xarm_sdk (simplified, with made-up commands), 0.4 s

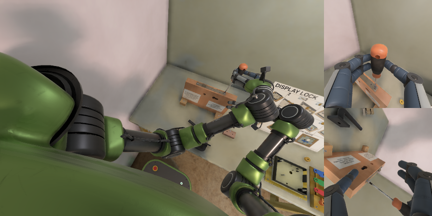R 548 -138 232, 6 91 -41, -47 39 79, 90, tips 0 -54 145, 12 53 147, -12 53 146. L 634 -93 373, 76 56 -33, 59 -81 -3, 25, tips 0 21 144, 12 -21 146, -12 -21 146. Base. Camera 92 27 825, 43 22 -88, 46 -89 0
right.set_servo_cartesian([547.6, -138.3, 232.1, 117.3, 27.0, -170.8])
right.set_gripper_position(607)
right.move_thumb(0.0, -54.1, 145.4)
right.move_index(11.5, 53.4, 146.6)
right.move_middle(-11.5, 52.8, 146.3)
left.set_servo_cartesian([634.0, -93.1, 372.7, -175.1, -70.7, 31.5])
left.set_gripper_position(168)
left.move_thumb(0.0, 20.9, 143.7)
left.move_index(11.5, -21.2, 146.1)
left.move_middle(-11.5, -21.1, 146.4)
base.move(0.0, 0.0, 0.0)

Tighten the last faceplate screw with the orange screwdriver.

right.set_servo_cartesian([547.0, -137.8, 232.4, 117.4, 27.0, -170.7])
right.set_gripper_position(603)
right.move_thumb(0.0, -54.6, 145.5)
right.move_index(11.5, 53.0, 146.6)
right.move_middle(-11.5, 52.4, 146.3)
left.set_servo_cartesian([630.6, -87.3, 367.8, -174.8, -70.7, -4.1])
left.set_gripper_position(67)
left.move_thumb(0.0, -5.1, 131.7)
left.move_index(11.5, 4.3, 134.5)
left.move_middle(-11.5, 4.5, 135.6)
base.move(0.0, 0.1, 0.0)
